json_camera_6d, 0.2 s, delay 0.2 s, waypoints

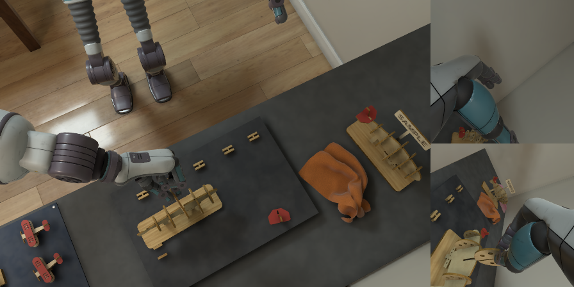R -93 112 963, 36 67 65, 89 -46 -3, 0, tips 22 44 153, 26 63 154, 9 56 79. L 165 -265 735, 61 79 0, -78 60 -18, 119, tips 21 14 152, 30 -130 154, 6 -130 154. Camera 1984, 0 -29 -96
{"right": {"position": [-0.093, 0.112, 0.963], "rotation": [-0.276, -0.584, 0.763, 0.890, -0.455, -0.027], "gripper": 0.000, "thumb": [0.022, 0.044, 0.153], "index": [0.026, 0.063, 0.154], "middle": [0.009, 0.056, 0.079]}, "left": {"position": [0.165, -0.265, 0.735], "rotation": [0.145, -0.109, -0.983, -0.777, 0.602, -0.181], "gripper": 0.119, "thumb": [0.021, 0.014, 0.152], "index": [0.030, -0.130, 0.154], "middle": [0.006, -0.130, 0.154]}}

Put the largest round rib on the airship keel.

{"right": {"position": [-0.089, 0.112, 0.969], "rotation": [-0.244, -0.592, 0.768, 0.903, -0.428, -0.043], "gripper": 0.000, "thumb": [0.024, 0.056, 0.150], "index": [0.026, 0.058, 0.152], "middle": [0.009, 0.056, 0.079]}, "left": {"position": [0.165, -0.265, 0.734], "rotation": [0.145, -0.109, -0.983, -0.779, 0.601, -0.181], "gripper": 0.119, "thumb": [0.021, 0.013, 0.152], "index": [0.030, -0.130, 0.154], "middle": [0.006, -0.130, 0.154]}}
